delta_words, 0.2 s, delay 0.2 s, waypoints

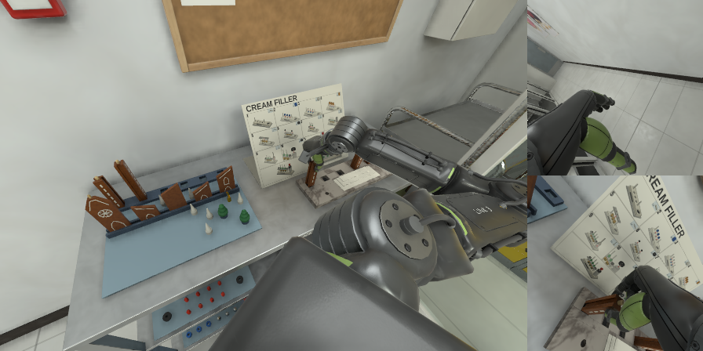R 165 445 482, 19 98 10, -43 -1 90, 10, tips 14 30 124, 15 64 125, 7 45 63, -10 43 56, -22 42 51. L -492 310 -310, -1 100 0, 99 1 -10, 96, tips 15 12 123, 21 -106 124, 4 -106 125, -13 -107 122, -28 -104 102. Base. Head -52 46. Camera 566, 0 72 70, 100 0 0

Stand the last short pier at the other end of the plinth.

R right 2 down 13 away 2 close 10t502512497i503487496m500500500r500500500l501500500 L left 1 tipaway 0 B500500500 E503500
